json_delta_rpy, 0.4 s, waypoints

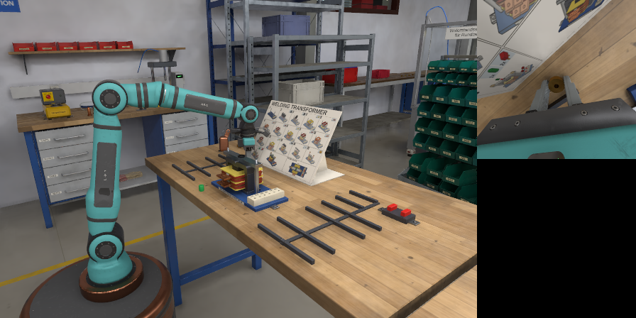R 625 -301 14, 0 0 -100, -68 -74 0, 29. Base. Camera -443 -1233 495, 70 65 -31, 67 -74 -3

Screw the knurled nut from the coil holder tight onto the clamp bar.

{"arm": {"position": {"x": -0.4, "y": 0.4, "z": 22.8}, "rotation": {"roll": 0.4, "pitch": 0.2, "yaw": -0.3}, "grip": 0.17}, "base": {"forward": 0.0, "left": -1.2, "turn_left": 0.0}}
